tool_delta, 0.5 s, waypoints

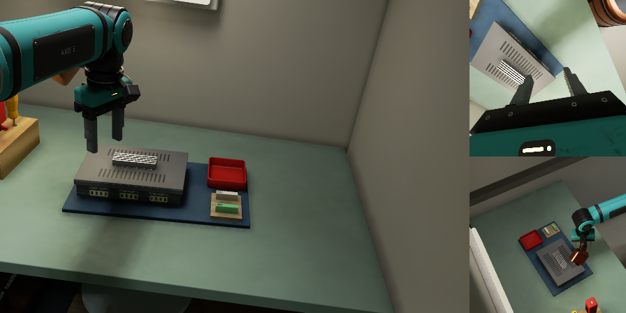R -203 471 843, 0 100 -1, -50 -1 -87, 60. Camera 653, 6 49 87, 99 -12 0

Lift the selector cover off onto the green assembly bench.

R487385524501500440500
